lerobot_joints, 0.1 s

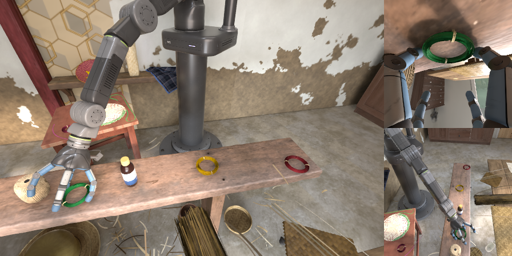R joints 1 101 15 33 -16 4 -49, 791 65 49, 67 12 -73, 39 78 49, 125, tips 0 -70 146, 71 0 147, 0 71 147, -70 0 147. Camera 836 552 535, -66 -43 -61, -55 83 1
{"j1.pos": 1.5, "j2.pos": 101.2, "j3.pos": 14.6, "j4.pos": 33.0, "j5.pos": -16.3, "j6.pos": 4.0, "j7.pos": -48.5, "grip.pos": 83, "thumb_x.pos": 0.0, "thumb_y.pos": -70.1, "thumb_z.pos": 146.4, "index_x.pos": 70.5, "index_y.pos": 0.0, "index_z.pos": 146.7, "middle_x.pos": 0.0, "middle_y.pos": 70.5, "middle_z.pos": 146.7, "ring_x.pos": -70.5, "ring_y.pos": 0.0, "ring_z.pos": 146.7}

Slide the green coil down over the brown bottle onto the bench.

{"j1.pos": 1.5, "j2.pos": 102.6, "j3.pos": 15.6, "j4.pos": 30.9, "j5.pos": -16.6, "j6.pos": 4.7, "j7.pos": -49.3, "grip.pos": 71, "thumb_x.pos": 0.0, "thumb_y.pos": -61.9, "thumb_z.pos": 146.4, "index_x.pos": 65.0, "index_y.pos": 0.0, "index_z.pos": 146.7, "middle_x.pos": 0.0, "middle_y.pos": 58.4, "middle_z.pos": 146.7, "ring_x.pos": -58.4, "ring_y.pos": 0.0, "ring_z.pos": 146.7}
